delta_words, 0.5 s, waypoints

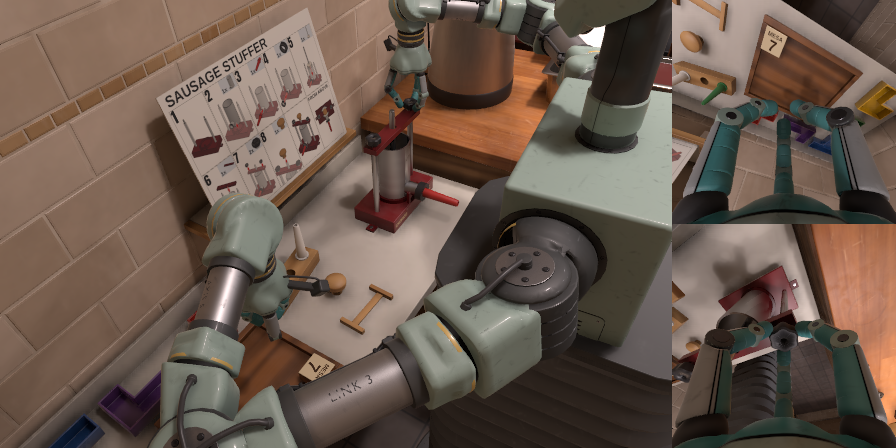R 118 658 1135, -1 100 0, 100 1 0, 30, tips 0 -23 147, 20 12 147, -20 11 147. L -172 664 506, -7 99 13, 34 15 -93, 17, tips 0 17 146, 14 -9 146, -14 -8 146. Base. Camera 921, -7 68 73, 100 10 0

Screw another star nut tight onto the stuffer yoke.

R right 0 tipaway 0 close 18t500513493i483490490m518489489 L right 0 tipaway 0 close 1t500499500i500500500m500500500 B500500500
